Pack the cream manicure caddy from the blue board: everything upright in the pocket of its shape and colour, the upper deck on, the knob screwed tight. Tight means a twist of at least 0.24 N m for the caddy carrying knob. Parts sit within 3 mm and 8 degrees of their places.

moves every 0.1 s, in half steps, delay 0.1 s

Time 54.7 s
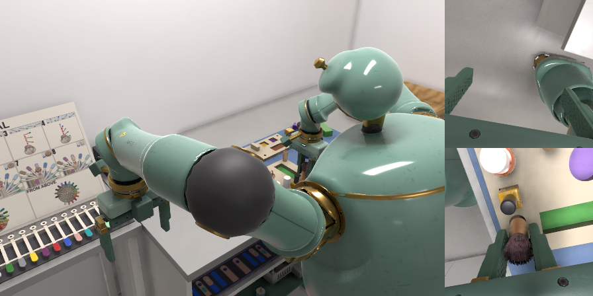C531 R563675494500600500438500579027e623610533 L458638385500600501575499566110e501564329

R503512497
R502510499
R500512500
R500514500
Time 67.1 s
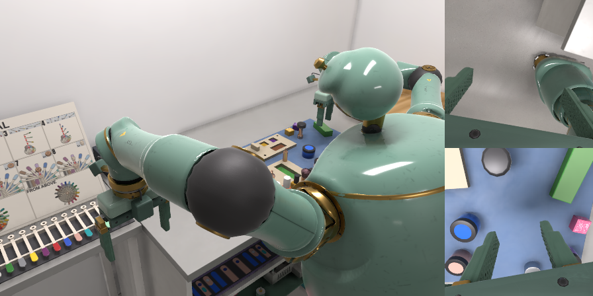C531 R592665563501600499566500575053e654610526 L458638385500600501575499566110e501564329

R520510559502538499500
R519514557502536499500
R520518559502536501500
R521524556502536501500
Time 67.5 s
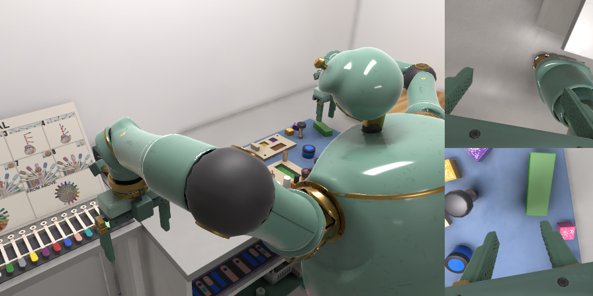C531 R596668575501600499584500554053e650609528 L458638385500600501575499566110e501564329

R520532552502534499500
R516538545502528499500
R509542529502518499500
R503540511
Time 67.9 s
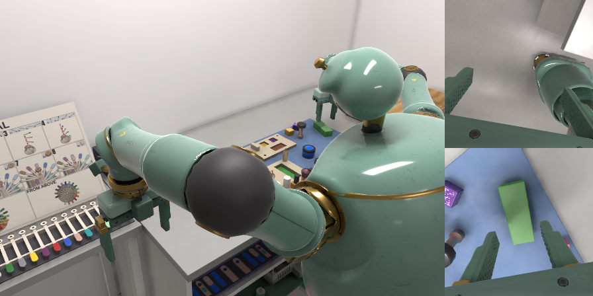C531 R600674586501600499595500532053e644612530 L458638385500600501575499566110e501564329

R501524502
R499508498
R499500498
hold
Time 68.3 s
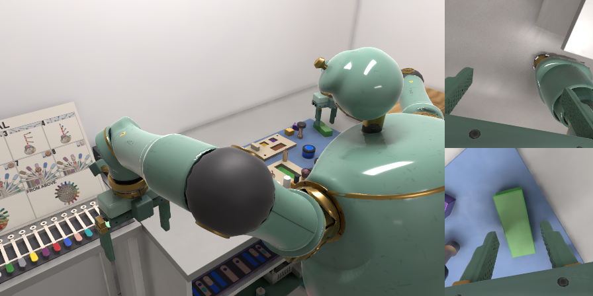C531 R600680588501600500596499530053e643614531 L458638385500600501575499566110e501564329

R500500500
R496508501
R494516502
R496520501
R498518501
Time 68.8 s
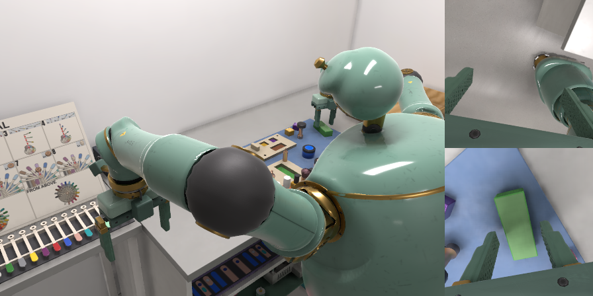C531 R599682588501600500595499530053e642615531 L458638385500600501575499566110e501564329

R500512500
hold
hold
R501498498500500500460
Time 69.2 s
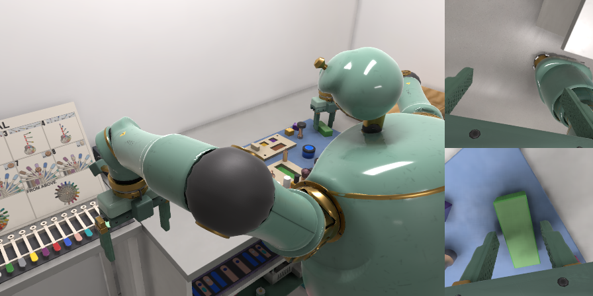C531 R599685588501600500595499530053e642616531 L458638385500600501575499566110e501564329

R501498498500500500460
R500498500500500500462
hold
R500496500
